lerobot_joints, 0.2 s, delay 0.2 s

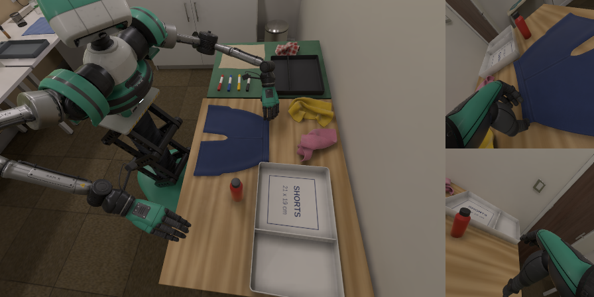R joints 18 123 -41 127 2 -11 115, 450 -405 207, 29 5 -95, 96 0 29, 96, tips 15 -12 123, 21 106 124, 4 106 125, -13 107 122, -28 104 102. L joints 54 44 -50 70 91 -64 -57, 572 241 52, -1 0 -100, -42 91 0, 36, tips 15 -21 125, 21 -72 125, 4 -72 125, -12 -73 122, -28 -75 109. Torso joints 250. Base. Camera 734 -510 876, -29 50 -82, 93 37 -10
{"right_j1.pos": 18.4, "right_j2.pos": 123.0, "right_j3.pos": -41.0, "right_j4.pos": 127.2, "right_j5.pos": 1.6, "right_j6.pos": -11.4, "right_j7.pos": 114.7, "right_grip.pos": 100, "right_thumb_x.pos": 14.9, "right_thumb_y.pos": -12.1, "right_thumb_z.pos": 123.1, "right_index_x.pos": 21.1, "right_index_y.pos": 105.7, "right_index_z.pos": 124.2, "right_middle_x.pos": 4.0, "right_middle_y.pos": 106.3, "right_middle_z.pos": 125.3, "right_ring_x.pos": -12.5, "right_ring_y.pos": 106.7, "right_ring_z.pos": 121.6, "right_little_x.pos": -28.2, "right_little_y.pos": 104.4, "right_little_z.pos": 102.2, "left_j1.pos": 54.1, "left_j2.pos": 44.3, "left_j3.pos": -49.6, "left_j4.pos": 70.2, "left_j5.pos": 91.1, "left_j6.pos": -64.4, "left_j7.pos": -57.2, "left_grip.pos": 37, "left_thumb_x.pos": 15.2, "left_thumb_y.pos": -21.2, "left_thumb_z.pos": 124.7, "left_index_x.pos": 20.6, "left_index_y.pos": -72.1, "left_index_z.pos": 125.4, "left_middle_x.pos": 4.3, "left_middle_y.pos": -72.2, "left_middle_z.pos": 125.2, "left_ring_x.pos": -12.2, "left_ring_y.pos": -73.1, "left_ring_z.pos": 121.6, "left_little_x.pos": -27.6, "left_little_y.pos": -74.8, "left_little_z.pos": 109.4, "t1.pos": 249.9, "forward.pos": 0.0, "left.pos": 0.0, "turn_left.pos": 0.0}

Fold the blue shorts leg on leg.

{"right_j1.pos": 28.5, "right_j2.pos": 105.3, "right_j3.pos": -41.3, "right_j4.pos": 130.8, "right_j5.pos": 26.2, "right_j6.pos": -29.2, "right_j7.pos": 80.0, "right_grip.pos": 100, "right_thumb_x.pos": 14.9, "right_thumb_y.pos": -12.0, "right_thumb_z.pos": 123.1, "right_index_x.pos": 21.1, "right_index_y.pos": 105.6, "right_index_z.pos": 124.3, "right_middle_x.pos": 3.9, "right_middle_y.pos": 106.3, "right_middle_z.pos": 125.3, "right_ring_x.pos": -12.6, "right_ring_y.pos": 106.7, "right_ring_z.pos": 121.6, "right_little_x.pos": -28.2, "right_little_y.pos": 104.3, "right_little_z.pos": 102.2, "left_j1.pos": 54.1, "left_j2.pos": 44.3, "left_j3.pos": -49.7, "left_j4.pos": 70.0, "left_j5.pos": 91.1, "left_j6.pos": -64.4, "left_j7.pos": -57.3, "left_grip.pos": 37, "left_thumb_x.pos": 15.3, "left_thumb_y.pos": -21.2, "left_thumb_z.pos": 124.8, "left_index_x.pos": 20.6, "left_index_y.pos": -72.3, "left_index_z.pos": 125.4, "left_middle_x.pos": 4.3, "left_middle_y.pos": -72.4, "left_middle_z.pos": 125.3, "left_ring_x.pos": -12.2, "left_ring_y.pos": -73.9, "left_ring_z.pos": 121.6, "left_little_x.pos": -27.6, "left_little_y.pos": -75.0, "left_little_z.pos": 109.5, "t1.pos": 250.6, "forward.pos": 0.0, "left.pos": 0.0, "turn_left.pos": 0.0}
